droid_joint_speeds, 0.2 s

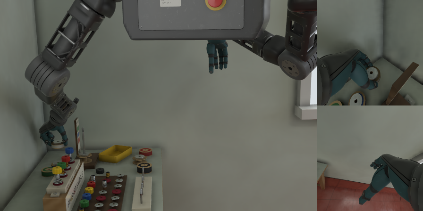R joints 42 2 -56 96 5 -96 56, 525 74 367, 0 0 -100, 100 0 0, 96, tips 15 -12 123, 21 106 124, 4 106 125, -13 107 122. L joints -14 37 10 70 -1 -39 103, 386 682 78, 41 -1 -91, -2 -100 1, 49, tips 15 -12 124, 23 -75 126, 6 -76 125, -10 -42 56. Torso joints 595. Base. Camera -1081 -275 591, 92 33 -21, 33 -94 -3

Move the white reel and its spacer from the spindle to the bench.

[0.00, 0.00, 0.00, 0.00, 0.00, 0.00, 0.00, 0.00, 0.000, 0.000, 0.000, 0.000, 0.000, 0.000, 0.000, 0.000, 0.000, 0.000, 0.000, 0.000, 0.23, -0.11, -0.09, -0.44, -0.15, 0.30, -0.01, 0.64, 0.000, 0.000, 0.000, 0.000, 0.000, 0.000, 0.000, 0.000, 0.000, 0.000, 0.000, 0.000, 0.000, 0.000, 0.000, 0.00]
